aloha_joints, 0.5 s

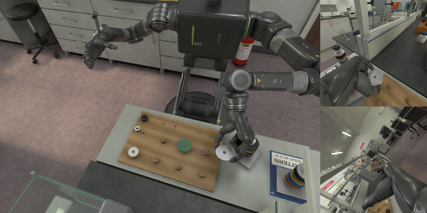R joints -25 40 60 133 111 -33 57, 378 -380 1044, 54 83 15, 83 -55 2, 96, tips 15 -12 123, 21 106 124, 4 106 125, -13 107 122, -28 104 102. L joints 100 36 -83 108 42 -93 133, 613 131 925, 46 -33 -82, -59 -80 -2, 31, tips 15 -14 124, 15 -78 125, 6 -44 65, -10 -41 58, -22 -41 52. Torso joints 172. Base. Camera 925 40 1513, -58 -21 -78, -28 96 -5
[1.742, 0.625, -1.452, 1.880, 0.731, -1.627, 2.317, 0.33, 0.015, -0.014, 0.124, 0.015, -0.078, 0.125, 0.006, -0.044, 0.065, -0.010, -0.041, 0.058, -0.022, -0.041, 0.052, -0.440, 0.697, 1.053, 2.318, 1.932, -0.577, 1.000, 1.00, 0.015, -0.012, 0.123, 0.021, 0.106, 0.124, 0.004, 0.106, 0.125, -0.013, 0.107, 0.122, -0.028, 0.104, 0.102, 0.172, 0.000, 0.000, 0.000]

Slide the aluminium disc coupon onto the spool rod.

[1.805, 0.837, -1.363, 2.124, 0.854, -1.804, 2.356, 0.17, 0.015, -0.022, 0.123, 0.015, -0.070, 0.124, 0.006, -0.045, 0.064, -0.011, -0.041, 0.058, -0.021, -0.041, 0.052, -0.441, 0.698, 1.053, 2.318, 1.931, -0.578, 1.001, 1.00, 0.015, -0.012, 0.123, 0.021, 0.106, 0.124, 0.004, 0.106, 0.125, -0.013, 0.107, 0.122, -0.028, 0.104, 0.102, 0.172, 0.000, 0.000, 0.000]
